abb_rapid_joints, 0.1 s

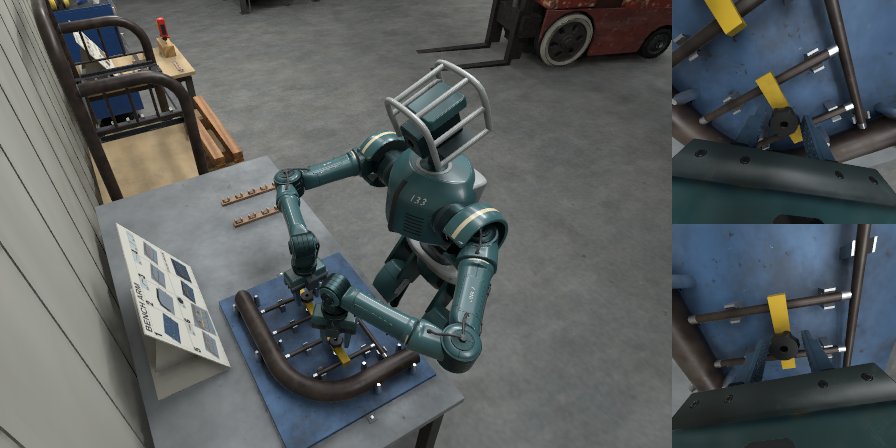R joints 84 12 -84 89 -96 95 162, 447 11 74, 0 1 -100, -100 -8 0, 48. L joints 80 44 -78 106 -96 96 -70, 446 181 75, 0 0 -100, -76 65 0, 49. Torso joints 364. Base. Camera 766 785 1100, -35 -66 -67, -87 49 -1
T_ROB_R: MoveAbsJ [83.8,12.3,-83.7,89.1,-96.2,94.6,161.6], vmax, fine, tool0;
T_ROB_R: g_MoveTo 48.5;
T_ROB_L: MoveAbsJ [79.9,44.3,-78.4,106.1,-95.8,96.3,-69.6], vmax, fine, tool0;
T_ROB_L: g_MoveTo 48.9;
Set_torso [364.3];
Set_base [0.0,0.0,0.0];

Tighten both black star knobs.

T_ROB_R: MoveAbsJ [84.4,12.4,-84.4,89.1,-95.4,94.0,135.6], vmax, fine, tool0;
T_ROB_L: MoveAbsJ [79.8,44.2,-78.4,106.0,-95.9,96.4,-43.2], vmax, fine, tool0;
